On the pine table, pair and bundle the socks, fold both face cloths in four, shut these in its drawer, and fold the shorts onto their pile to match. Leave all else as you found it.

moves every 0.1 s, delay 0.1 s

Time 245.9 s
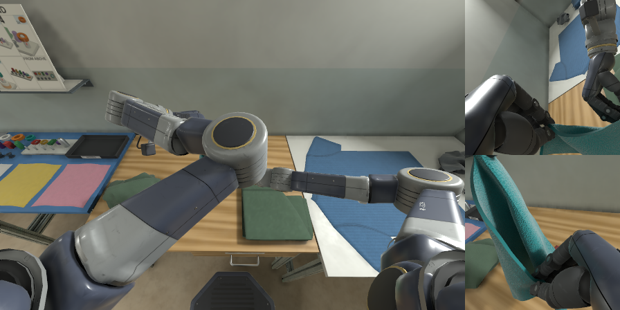C549 R489634336423562482475497597000t515539625i522550626m503550625r488547622l472549609e603579293 L475595349520594529406527478000t516460624i522449626m502453625r487453622l472451609e502546292 E500549

R500495499504500496500 L484505499498488499500e496491502
R500495499504500496500 L485506499497488499500e496498503
R501494499504501495500 L486505499497488499500
R501493499504501495500 L486505499498488500500
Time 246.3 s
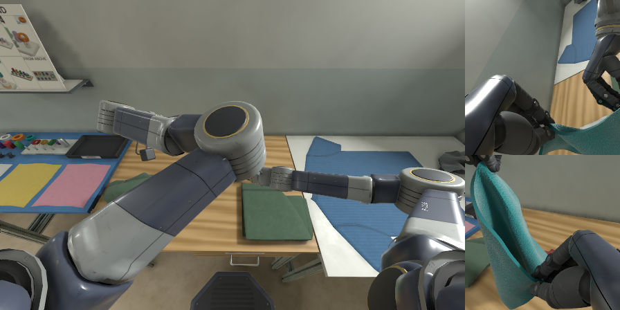C549 R489632337428568486475493597000t515540625i522550626m503550625r488547622l472549609e604579293 L469598349516595528412527460000t516460624i522449626m502453625r487453622l472451609e500542293 E500549

R500492500504500495500 L486506499498488499500
R501492501504500493500e497486508 L487507498497488497500
R501491501504501492500e496485509 L487507498496489497500
R501491502505501493500e496486508 L487507498496489497500
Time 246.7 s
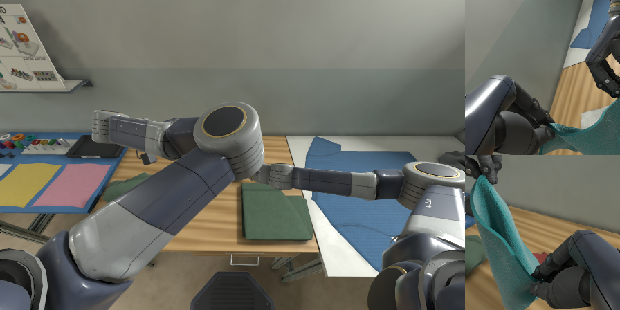C549 R490629337434575491475490596000t515540625i522550626m503550625r488547622l472549609e604576294 L463601349514595527422527444000t516460624i522449626m502453625r487453622l472451609e499542294 E500549

R501490503505501493500e496485508 L488506498497489497500
R502489504505501492500 L488506498497489497500
R501489504504501492500 L488507497496488497500
R500489504504502492500 L488507497496488497500e496499503
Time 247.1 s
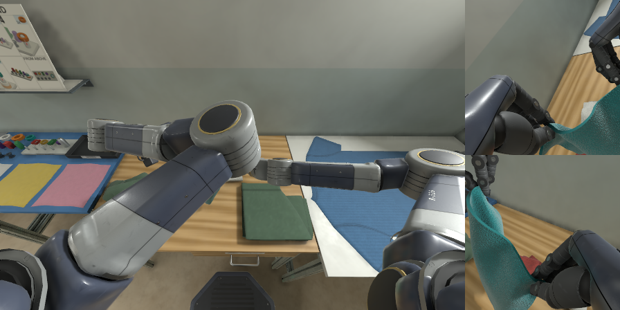C549 R492625340443582498475485596000t515540625i522551626m503550625r488547622l472549609e602570297 L458604348514596524434527430000t516460624i522449626m502453625r487453622l472451609e498543295 E500549

R499489504505502492500 L489507498497489496500e495499504
R498490504506501491500 L489508498498489496500e495500504
R497490504506502490500 L489508497498489496500
R497490503506503490500 L490507497498489496500
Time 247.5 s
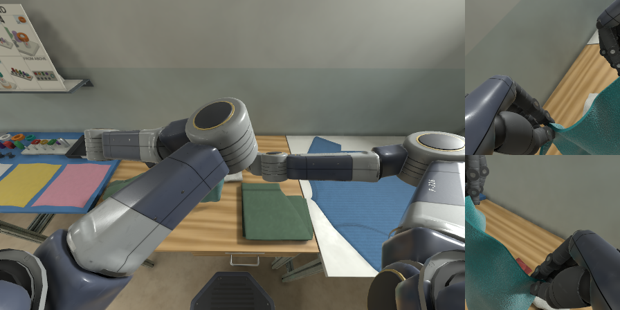C549 R492621342455589506475481595000t515540625i522551626m503550625r488547622l472549609e598562302 L453608348516596522449527418000t516460624i522449626m502453625r487453622l472451609e497542296 E500549

R496490503505503490500 L490508497498489496500
R495490504505502489500e478480513 L490508497498490496500
R494490504506502489500e478481512 L490508498498490496500
R494491504506502490500e479485510 L491508498498490497500
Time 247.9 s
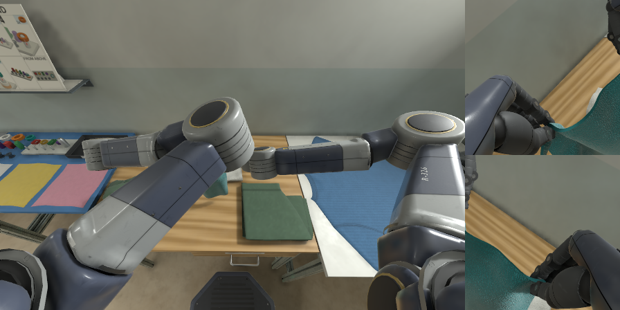C549 R491617345470594515475477594000t515540625i522551626m503550625r488547622l472549609e590555307 L449612347518596521465527410000t517460624i522449626m502453625r487453622l472451609e495543298 E500549

R496493503504502493500e484489507 L494506498499493498500
R498495501503502495500e489492505 L497503498499496498500
R499498499 L498501498500497499500
hold
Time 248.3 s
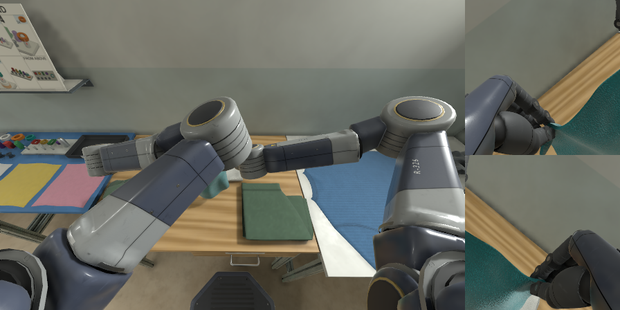C549 R490614346480596522476474593000t515540625i522551626m503550625r488547622l472549609e582549311 L447614347520596521475526407000t517460624i522449626m502453625r487453622l472451609e494543299 E500549

hold
hold
hold
hold
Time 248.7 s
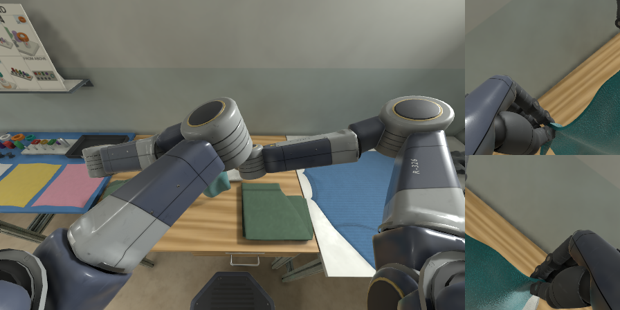C549 R490614346480596522476474593000t515540625i522551626m503550625r488547622l472549609e582549311 L447614347519596522475526407000t517460624i522449626m502453625r487453622l472451609e494543299 E500549

hold
R500500499 L501499499
hold
hold
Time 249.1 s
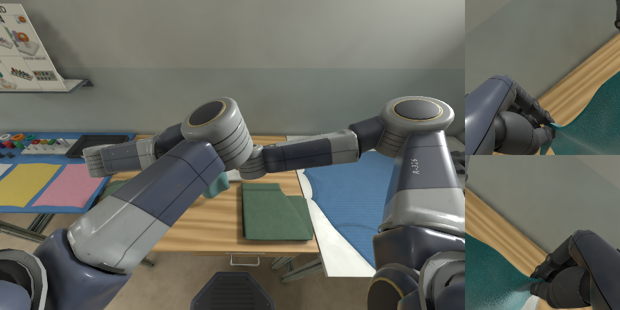C549 R490614346480596522476474593000t515540625i522551626m503550625r488547622l472549609e582549311 L447614347520596522475526407000t517460624i522449626m502453625r487453622l472451609e495543299 E500549

hold
hold
hold
hold
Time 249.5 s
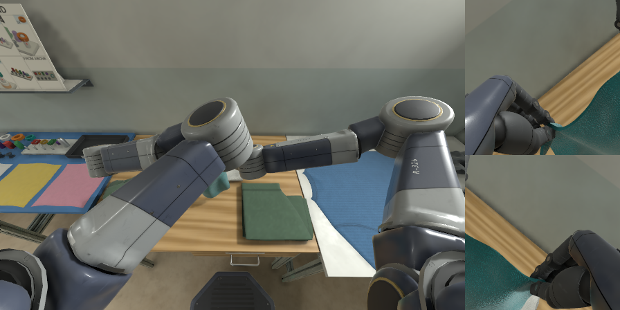C549 R490614346480596522476474593000t515540625i522551626m503550625r488547622l472549609e582550311 L447614347520596522475526407000t517460624i522449626m502453625r487453622l472451609e495543298 E500549

hold
hold
hold
hold
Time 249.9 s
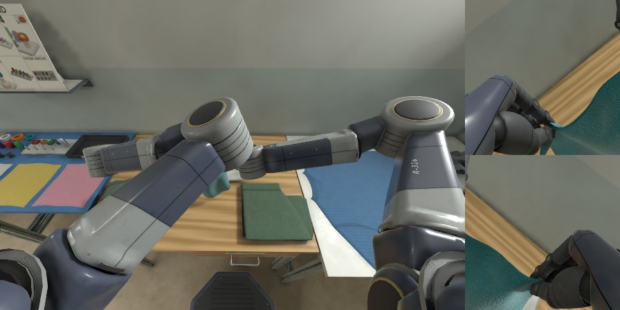C549 R490614346480596522476474593000t515540625i522551626m503550625r488547622l472549609e582550311 L447614347520596522475526407000t517460624i522449626m502453625r487453622l472451609e495543299 E500549

hold
hold
hold
hold
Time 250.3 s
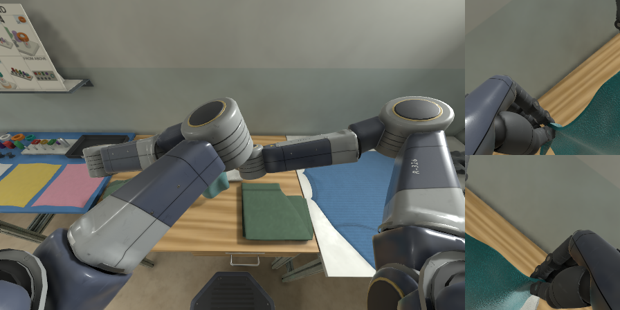C549 R490614346480596522476474593000t515540625i522551626m503550625r488547622l472549609e582550311 L447614347520596522475526407000t517460624i522449626m502453625r487453622l472451609e495543299 E500549

Le505514499
Le508525498
Le505519499
hold
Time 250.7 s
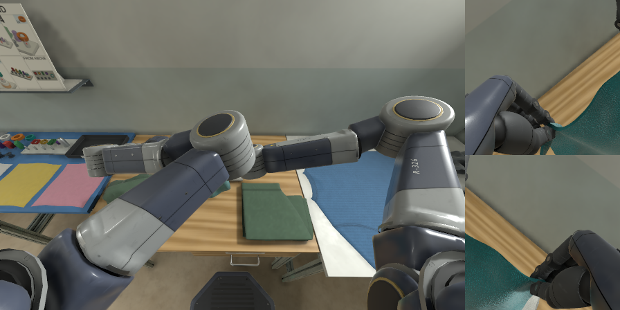C549 R490615346480596522476474593000t515540625i522551626m503550625r488547622l472549609e582550311 L447614347520596521475526407000t517460624i522449626m502453625r487453622l472451609e497550298 E500549

hold
R500500498
hold
hold
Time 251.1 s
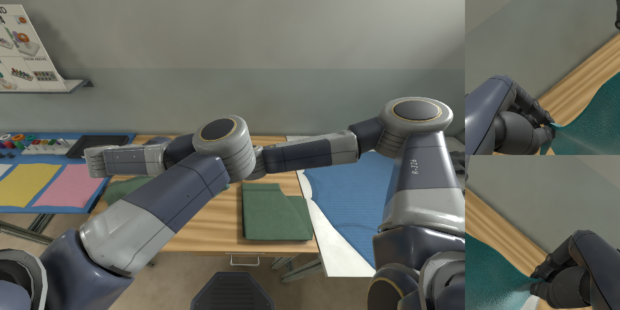C549 R490615346480596522476474593000t515540625i522551626m503550625r488547622l472549609e582550311 L447615347520596522475526407000t517460624i522449626m502453625r487453622l472451609e497551298 E500549

hold
R500500500 L499501499
R501502500 L498502500
R503504501 L497503501
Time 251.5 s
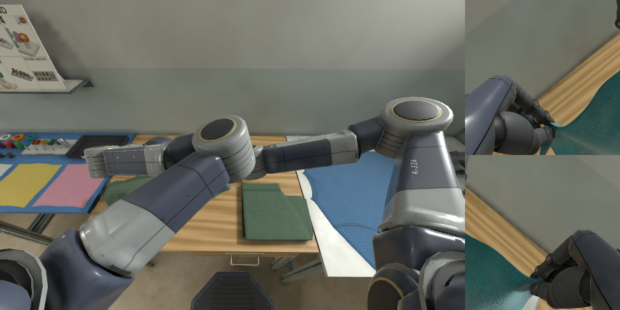C549 R490615347480596522476474593000t515540625i522551626m503550625r488547622l472549609e582550311 L446615347520596522475526407000t517460624i522449626m502453625r487453622l472451609e497551298 E500549

R504505503 L496505502
R504505503 L496506503
R504505503 L496505503
R503504502 L497503502
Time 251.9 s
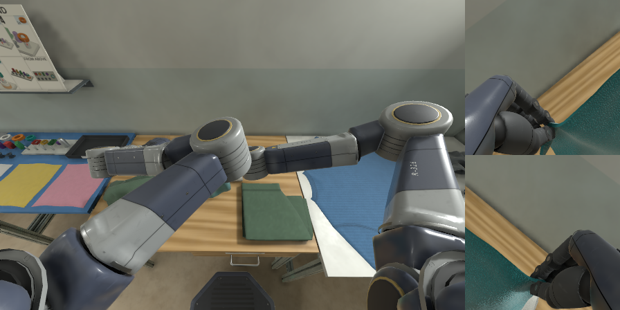C549 R492618348480596522476474593000t515540625i522551626m503550625r488547622l472549609e583552310 L445618348520596522475526407000t517460624i522449626m502453625r487453622l472451609e495553300 E500549

R502502500 L498502501
hold
R500500499
hold
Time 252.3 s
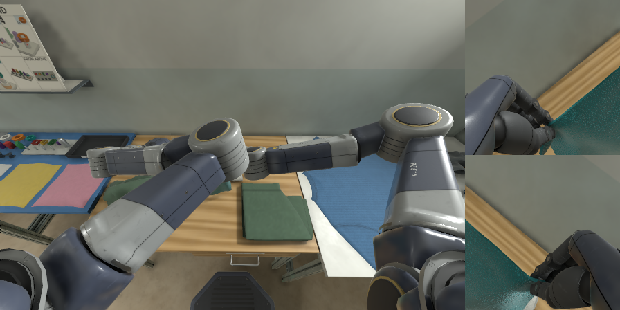C549 R493619349480596522476474593000t515540625i522551626m503550625r488547622l472549609e584552310 L444618349520596522475526407000t517460624i522449626m502453625r487453622l472451609e494554300 E500549

hold
hold
hold
hold
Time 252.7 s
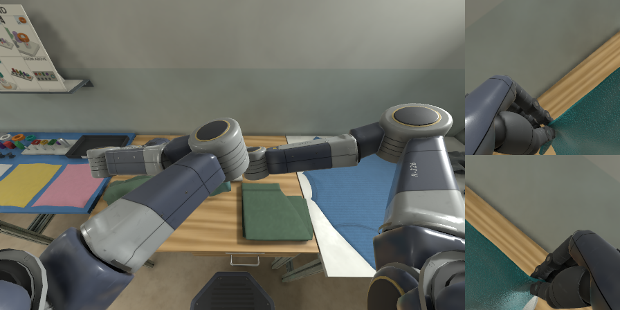C549 R493619349480596522476474593000t515540625i522551626m503550625r488547622l472549609e584553310 L444618349520596522475526407000t517460624i522449626m502453625r487453622l472451609e494554300 E500549

hold
hold
hold
hold
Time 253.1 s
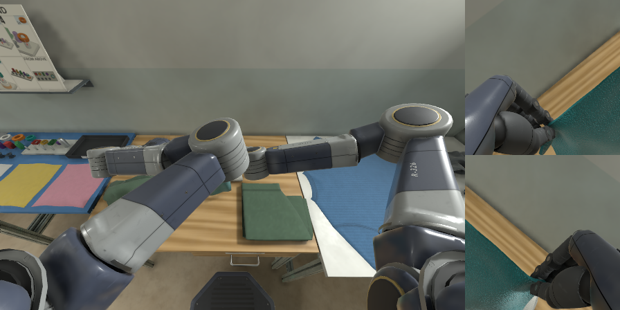C549 R493619349480596522476474593000t515540625i522551626m503550625r488547622l472549609e584553310 L445618349520596522475526407000t517460624i522449626m502453625r487453622l472451609e494554300 E500549

hold
hold
hold
hold
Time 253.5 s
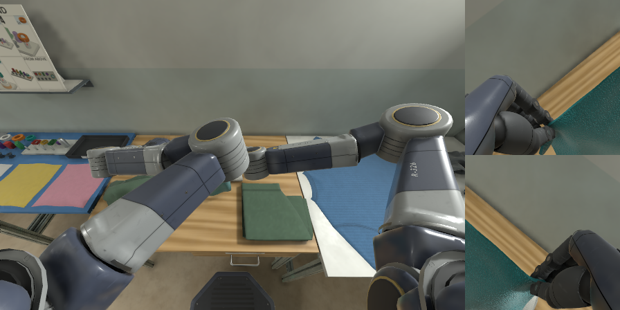C549 R493619349480596522476474593000t515540625i522551626m503550625r488547622l472549609e584553310 L445618349520596522475526407000t517460624i522449626m502453625r487453622l472451609e494554300 E500549

hold
hold
hold
hold
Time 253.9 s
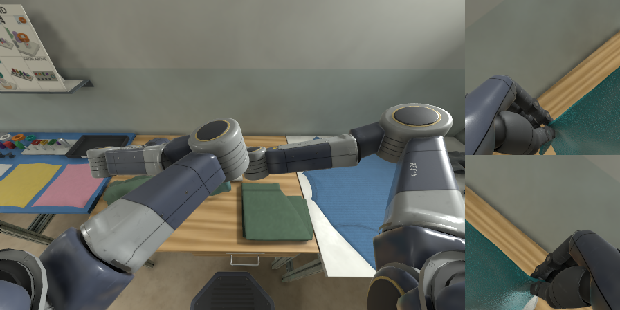C549 R493619349480596522476474593000t515540625i522551626m503550625r488547622l472549609e584553310 L445618349520596522475526407000t517460624i522449626m502453625r487453622l472451609e494554300 E500549

hold
hold
R498499501 L498500501
R497500505 L496500505
R495501509 L495501509
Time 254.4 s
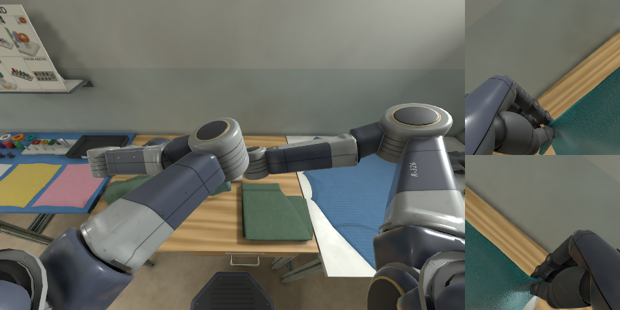C549 R492619349480596522476474593000t515540625i522551626m503550625r488547622l472549609e584553310 L444619349520596522475526407000t517460624i522449626m502453625r487453622l472451609e494554301 E500549

R494501511 L493501511
R493501511e493499503 L493502511
R493502510e491499503 L493502510e492502507
R494503508 L494502508e491499506
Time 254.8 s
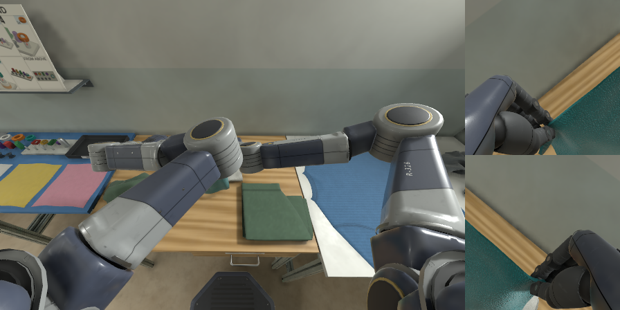C549 R490619354480596522476474593000t515540625i522551626m503550625r488547622l472549609e581553311 L442619354520596521475526407000t517460624i522449626m502453625r487453622l472451609e491555303 E500549

R494504506 L495503506e492503505
R495504504 L496504505e494504504
R496504503 L496504504e493505504
R497504502 L497504502
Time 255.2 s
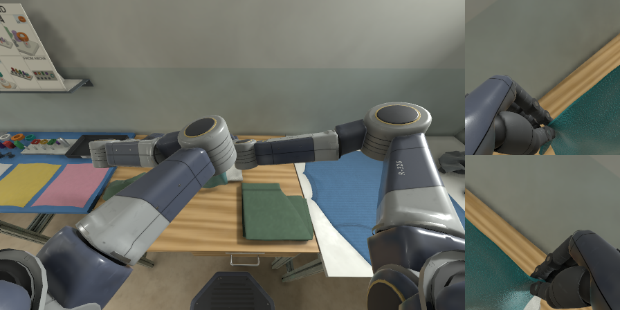C549 R487621358480596522476474593000t515540625i522551626m503550625r488547622l472549609e578554312 L439621358520596521475526407000t517460624i522449626m502453625r487453622l472451609e488556305 E500549

R498505501 L498505500
R499505499 L499505499
R500506497 L499506497
R501506495 L500506494
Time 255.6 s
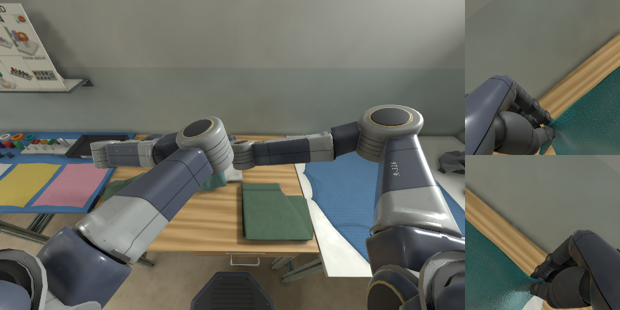C549 R486623358480596522476474593000t515540625i522551626m503550625r488547622l472549609e577556313 L438623359520596522475526407000t517460624i522449626m502453625r487453622l472451609e487557306 E500549

R500508491 L500507491
R500509488 L500509489
R500509487 L500510487
R500510486e499506500 L500510486e498504501
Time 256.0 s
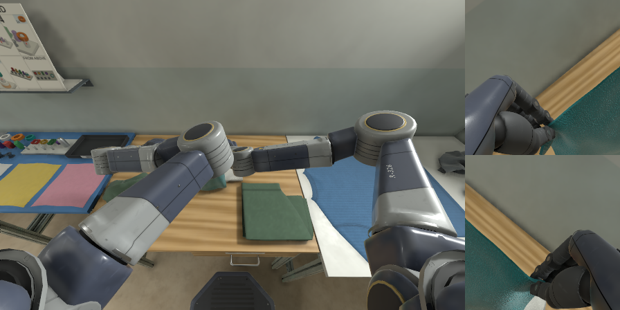C549 R486627355480596522476474593000t515540625i522551626m503550625r488547622l472549609e577560313 L438627355520596522475526407000t517460624i522449626m502453625r487453622l472451609e487561305 E500549

R500510485 L500510485
R500510485 L500510485
R500511486 L500510486
R500511487499500500500 L500511487499500500500
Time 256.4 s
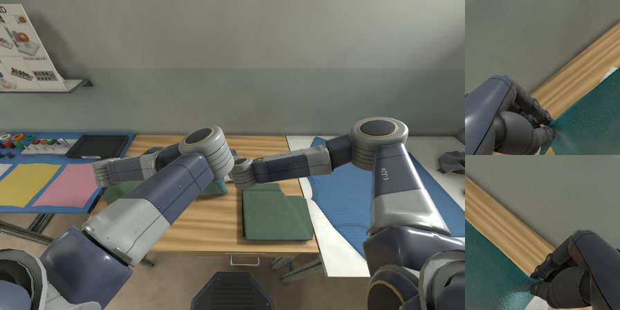C549 R486632349480596522476474593000t515540625i522551626m503550625r488547622l472549609e577563313 L438632350520596522475526407000t517460624i522449626m502453625r487453622l472451609e487563305 E500549

R500511487 L500511486
R500510486e498507500 L500510486
R500510486e498507500 L500511486499500500500
R499511485499500499500e496509500 L500511486
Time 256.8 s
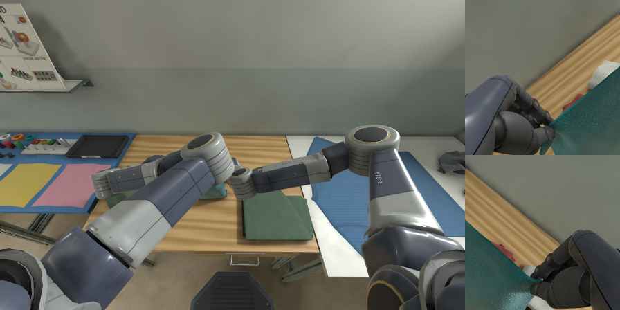C549 R486637343480596521476474594000t515540625i522551626m503550625r488547622l472549609e576568313 L438637343519596521475525406000t517460624i522449626m502453625r487453622l472451609e487567305 E500549

R500512485e498508500 L500511485
R500511485e498510499 L499511484499500500500
R499511484e498511499 L499512484
R499512484499500500500e497510499 L500512484
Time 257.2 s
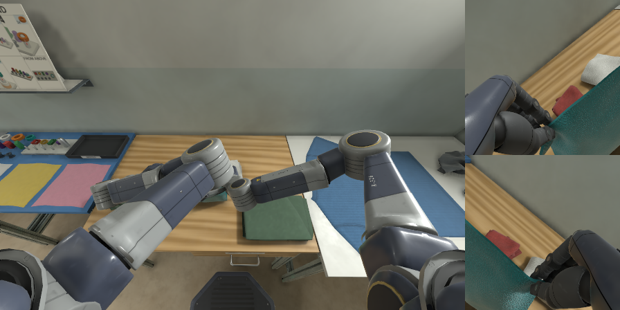C549 R486642338481596520476476594000t515540625i522551626m503550625r488547622l472549609e576572312 L438642338519596520475524406000t517460624i522449626m502453625r487453622l472451609e487570305 E500549

R500512484e497509499 L500512484
R500512484 L500512484499500500500
R500513483 L500512484e497508500
R500513483499500500500 L500512483499500500500e497508500
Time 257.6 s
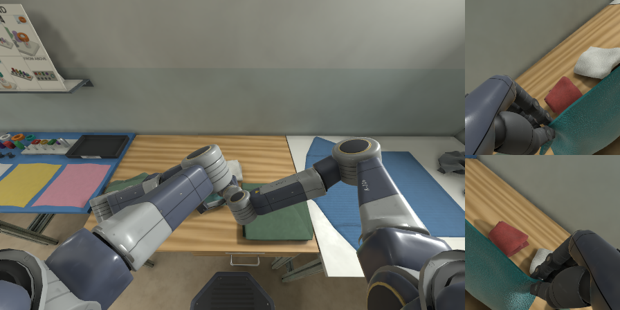C549 R486648330481596519476476594000t515540625i522551626m503550625r488547622l472549609e574578312 L438648330519596519475523406000t517460624i522449626m502453625r487453622l472451609e485576305 E500549

R500513482 L500513482e497510499
R500513482 L500513482e497512498
R500513482499500499500 L500513482499500501500e496511498
R500513482 L499514481
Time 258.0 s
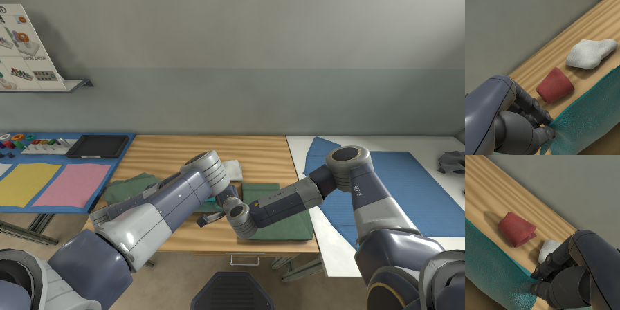C549 R486654323481596518476477594000t515540625i522551626m503550625r488547622l472549609e572582311 L438654324519596518475523406000t517460624i522449626m502453625r487453622l472451609e484580304 E500549

R500514481 L499514481
R500513481 L500513482
R500512483e494510497 L500512483499500500500
R500510487499499500500 L500509486
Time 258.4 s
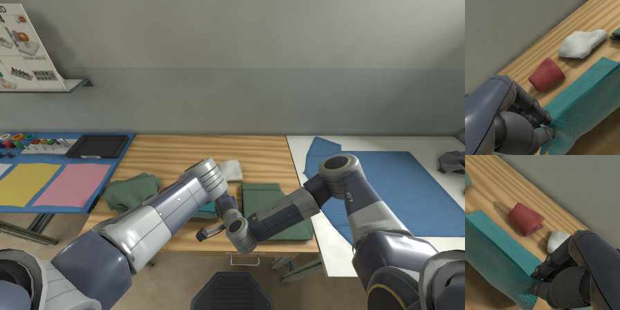C549 R486660316481597517476478595000t515540625i522551626m503550625r488547622l472549609e570588309 L438660316518597517475522406000t517460624i522449626m502453625r487453622l472451609e482585303 E500549

R500507490 L501506491
L501503495
R500500498
L500500499
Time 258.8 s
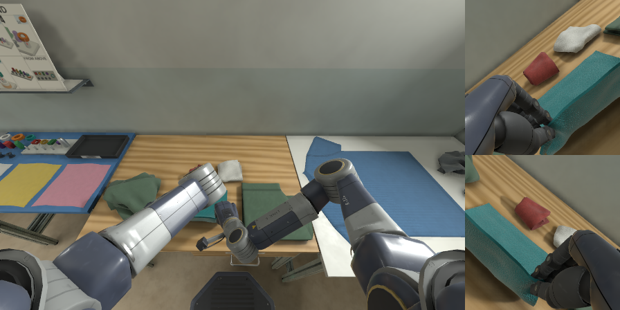C549 R486663311481597516475479595000t515540625i522551626m503550625r488547622l472549609e569591308 L438663312518597516475521405000t517460624i522449626m502453625r487453622l472451609e482588302 E500549

hold
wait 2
R500499502499501500500 L500499502499500500500
R500499505498501500500 L501499506498500500500
R501500509496500499500 L502499511496500501500e505489502
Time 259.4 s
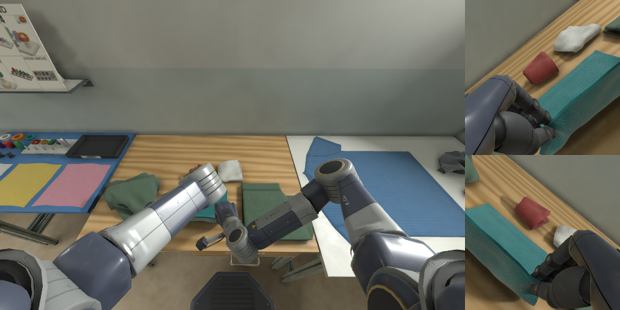C549 R486663312481597516475480595000t515540625i522551626m503550625r488547622l472549609e569591308 L438663312518597516475520405000t517459624i522449626m502453625r487453622l472451609e482588302 E500549

R502500512494500499500 L501499515494500501500e506487502
R501500514493501500500 L501500517493500501500e507487501
R501500514493501499500 L501500517493500501500
R501500514492501499500 L501499517493500501500
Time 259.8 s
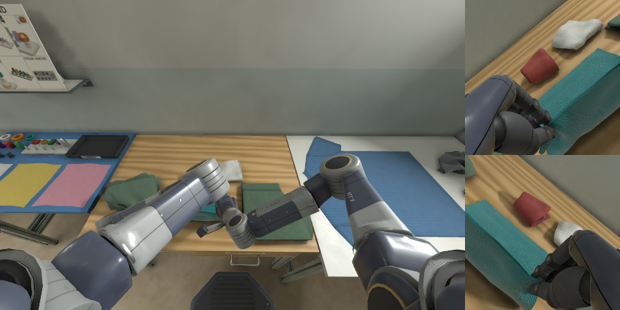C549 R486664317482598508476488596000t515540625i522551626m503550625r488547622l472549609e571587309 L438663318517598507475512404000t517459624i522449626m502453625r487453622l472451609e484583303 E500549

R501500514492501499500 L501500517493500501500
R501500515493501499500e501487505 L501500517493500502500
R501500515493501500500e499486505 L501500516493500502500
R500500515492501500500 L502501516492499501500
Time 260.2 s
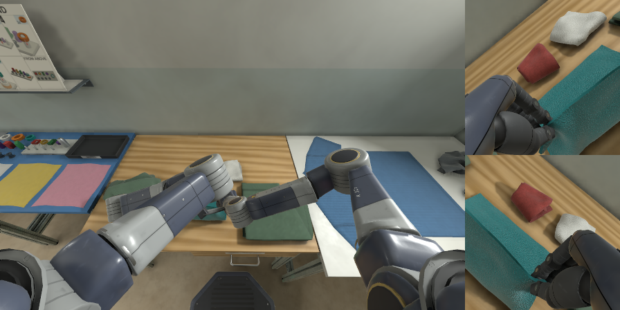C549 R487664323484599496477500597000t515540625i522551626m503550625r488547622l472549609e572582311 L439664326516599496474500403000t517459624i522448626m502453625r487453622l472451609e487579303 E500549

R501502515492502499500 L501502516491498501500
R501504515492502499500 L501504516491498501500e497493504
R500505515491502499500 L501506516492498501500e495494505
R500507516491503499500 L500507516492497501500
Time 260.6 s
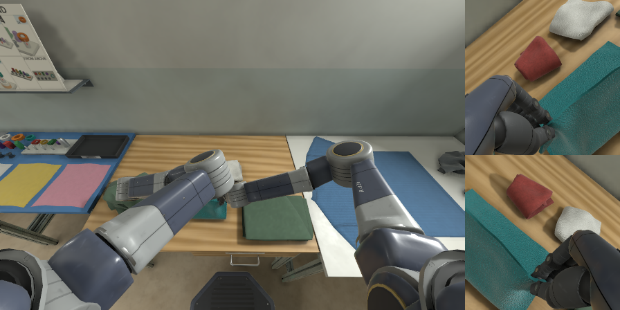C549 R487665330485598484480513597000t515540625i522551626m503550625r488547622l472549609e571578312 L439665333515597483476487404000t517459624i522448626m502453625r487453622l472451609e487576304 E500549

R500509516491503500500 L500508516491497502500
R501509515491502500500 L501509515491498502500
R501509514491502499500 L501509514491498501500
R500509514491503500500e490503501 L500510513491497501500
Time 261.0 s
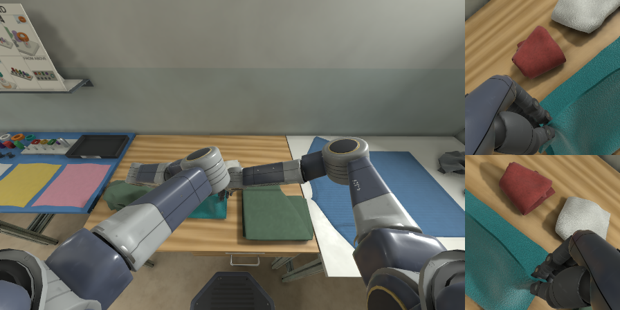C549 R487669337485594471484527595000t516540625i522551626m503550625r488547622l472549609e568577313 L439669340514594470480473406000t517459624i522448626m502454625r487453622l472451609e484576305 E500549

R501510513491503500500 L500510513492497501500
R501511512492503500500 L500510512492497501500
R501511512492503500500 L501511511492497500500
R501512511492503500500 L501512511492497500500
